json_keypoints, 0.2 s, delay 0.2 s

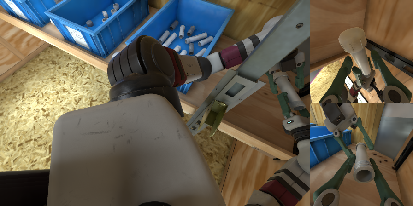R 577 138 201, 42 89 -16, 88 -44 -16, 31. L 592 183 209, 35 -65 -68, 77 -22 60, 50. Camera 66 59 600, 11 42 -90, 97 -26 0
{"right": {"points": [526.6, 31.3, 220.3, 554.6, 149.7, 204.7, 599.4, 127.2, 196.6]}, "left": {"points": [550.3, 260.1, 290.7, 619.3, 175.1, 230.3, 565.7, 190.2, 188.2]}}

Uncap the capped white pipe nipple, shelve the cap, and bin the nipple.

{"right": {"points": [526.3, 31.3, 220.5, 567.6, 143.0, 202.7, 585.6, 134.0, 199.5]}, "left": {"points": [554.8, 250.5, 281.8, 609.0, 170.5, 209.0, 586.1, 176.9, 191.0]}}
